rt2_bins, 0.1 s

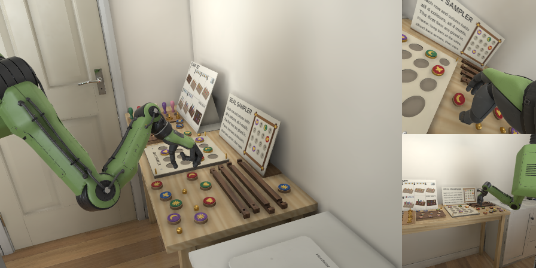R 472 -346 65, -1 0 -100, 68 -74 -1, 51, tips 15 14 124, 24 80 125, 6 80 125, -10 40 66. Base. Camera -230 -954 561, 74 56 -39, 58 -81 -7

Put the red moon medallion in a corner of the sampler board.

0 132 126 128 128 128 128 120 128 128 128 128 128 128 128 128 128 128 128 128 128 128 128
